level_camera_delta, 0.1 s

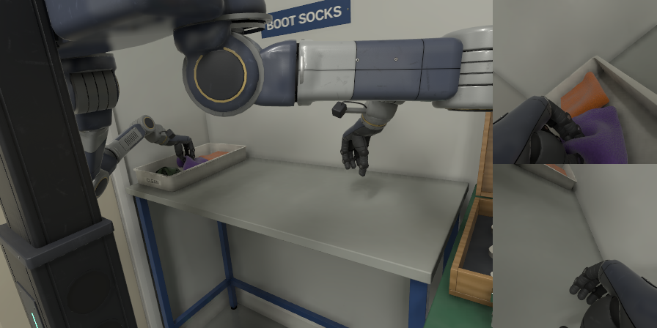R 251 281 796, 0 100 0, -21 0 98, 45, tips 15 17 124, 21 76 125, 4 77 125, -13 77 122, -28 79 109. L -263 332 1234, 17 96 21, -62 27 -74, 9, tips 8 -32 124, 22 -54 125, 4 -57 126, -13 -53 123, -28 -50 109. Base. Camera 384, -3 29 96, 99 11 0

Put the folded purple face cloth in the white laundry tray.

R500500500500500500499t500500499i500500500r500500500l500500499 L492515489497500502491t509475492i499512495m500509496r501506497l500500500 B500500500
